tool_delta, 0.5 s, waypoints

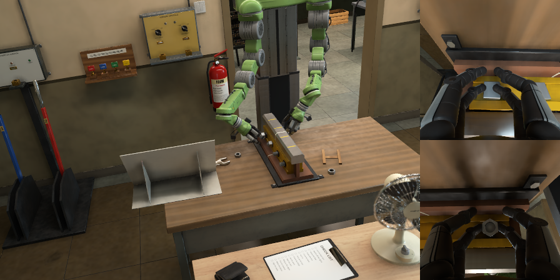R 146 1040 1853, 70 70 12, -18 0 98, 44, tips 18 -30 147, 18 30 146, -18 20 149, -18 -21 149. L 294 1038 1883, -58 81 -10, 16 0 -99, 11, tips 18 14 147, 18 -14 147, -18 -15 147, -18 13 147. Base. Camera 1099, -6 48 87, 99 12 0

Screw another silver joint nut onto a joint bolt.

R500500501500500500507t500497500i500503500m500503499r500495499 L498501501500500500499t500500500i500500500m500500500r500503502 B500500500
